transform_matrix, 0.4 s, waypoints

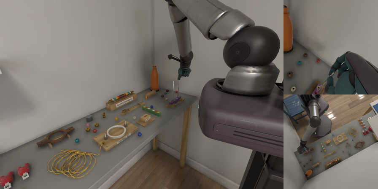R 351 -496 178, 24 -10 -97, -2 -99 10, 0, tips 18 36 106, 19 52 108, 7 45 62, -10 42 56, -22 42 51. Base. Camera 132 458 468, 46 -80 -39, -88 -48 -5
matrix: 0.970 -0.023 0.241 0.351 0.002 -0.995 -0.102 -0.496 0.242 0.099 -0.965 0.178; gripper: 0.000; thumb: 0.018 0.036 0.106; index: 0.019 0.052 0.108; middle: 0.007 0.045 0.062; ring: -0.010 0.042 0.056; little: -0.022 0.042 0.051
base: 0.000 0.000 0.000

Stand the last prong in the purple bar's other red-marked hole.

matrix: 0.972 -0.022 0.234 0.352 0.000 -0.995 -0.096 -0.497 0.235 0.093 -0.968 0.173; thumb: 0.018 0.042 0.104; index: 0.020 0.048 0.105; ring: -0.011 0.042 0.056; little: -0.021 0.041 0.052
